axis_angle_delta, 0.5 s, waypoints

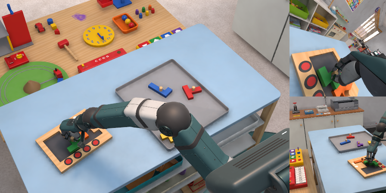R 683 194 54, 5 -5 -100, 95 30 4, 7, tips 16 35 124, 24 58 125, 7 56 125. Base. Camera -84 586 1277, 44 -47 -77, -73 -69 0

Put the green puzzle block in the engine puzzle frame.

position: -0.1 0.0 -0.9; rotation: -0.65 0.35 0.68 0.9; gripper: 0.0; thumb: 0.1 0.9 -0.3; index: -0.1 -0.6 -0.2; middle: 0.0 -0.3 -0.1
base: 0.0 0.0 0.0
